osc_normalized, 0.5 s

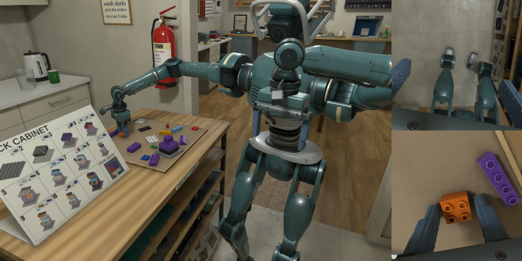R 300 -692 29, 0 0 -100, -10 -100 0, 44. L 393 140 302, 0 0 -100, 0 -100 0, 110. Base. Camera 989 372 613, -69 -58 -43, -64 77 -1

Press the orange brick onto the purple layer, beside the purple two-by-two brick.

[0.003, -0.004, -0.013, 0.000, 0.000, 0.000, 0.92, 0.000, 0.000, 0.000, 0.000, 0.000, 0.000, -1.00, 0.000, 0.000, 0.000]
